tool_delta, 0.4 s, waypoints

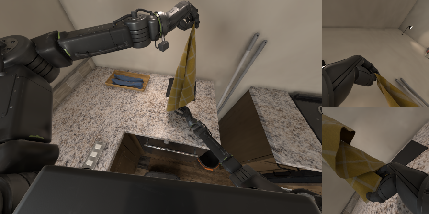R 101 565 391, -95 -18 27, 27 0 96, 39, tips 12 14 104, 18 65 106, 3 65 105, -10 65 102, -23 67 91. L 117 139 441, 74 54 39, -48 84 -26, 0, tips 11 -49 97, 18 -43 104, 2 -44 104, -10 -41 102, -23 -43 92. Base. Head 6 54. Camera 1603, 0 81 58, 100 0 0

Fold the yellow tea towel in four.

R502501498500500500492t501506499i500496499m500497499r500493500l500492500 L500500500500500500500t506486490i499514493m501508496r500500500l500500500 B500500500
